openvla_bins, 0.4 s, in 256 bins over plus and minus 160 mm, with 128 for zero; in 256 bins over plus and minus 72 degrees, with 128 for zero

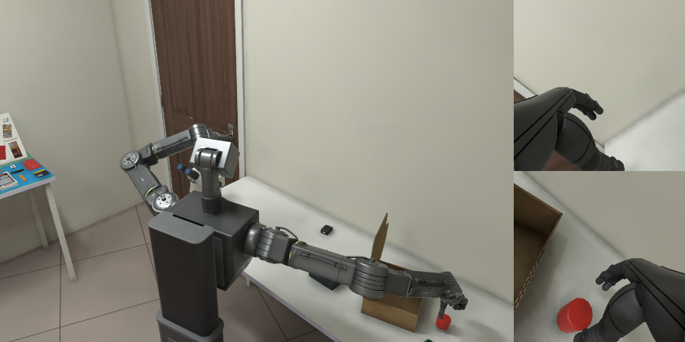R 642 470 1385, 1 88 47, 78 -30 54, 67, tips 12 -1 105, 20 79 106, 6 79 106, -9 34 55, -18 33 50. L -122 -80 1791, 23 71 67, -60 64 -48, 64, tips 12 -1 105, 20 -78 105, 5 -78 106, -8 -33 55, -18 -33 49. Base. Camera 1156, 0 -88 -47

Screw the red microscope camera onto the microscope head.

127 145 136 128 128 128 184 128 131 128 128 125 128 128 125 128 128 128 128 128 128 128 128 128 128 128 128 128 204 128 128 128 128 128 128 128 128 128 128 128 128 128 128 128 128 128 128
